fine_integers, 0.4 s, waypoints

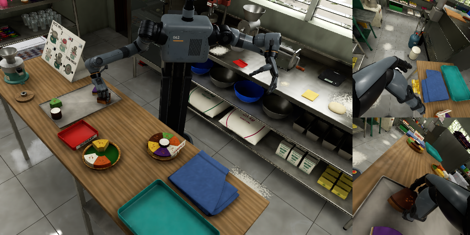R 119 -498 37, 0 1 -100, 90 44 1, 34, tips 16 11 124, 27 79 125, 6 44 72, -13 40 64. L 513 305 431, 32 -70 -64, -61 -67 42, 96, tips 17 13 122, 29 -106 123, 6 -107 125, -18 -107 121. Base. Camera 1587 -309 1188, -73 15 -67, 12 99 9
11860,-49800,3729,-16642,-26614,-175,3362,1574,1145,12358,2651,7950,12504,560,4364,7213,-1314,4001,6413,51299,30530,43052,22815,-6568,7288,9600,1685,1262,12196,2906,-10595,12350,560,-10687,12460,-1799,-10704,12098,0,0,0

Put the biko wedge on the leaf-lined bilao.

12370,-49829,7752,-16992,-26394,-156,1862,1817,2623,12263,2552,6463,12308,560,4369,6748,-1318,4004,5949,51316,30550,43044,22814,-6567,7288,9600,1683,1261,12197,2905,-10594,12350,560,-10686,12460,-1800,-10704,12098,1,-1,-2
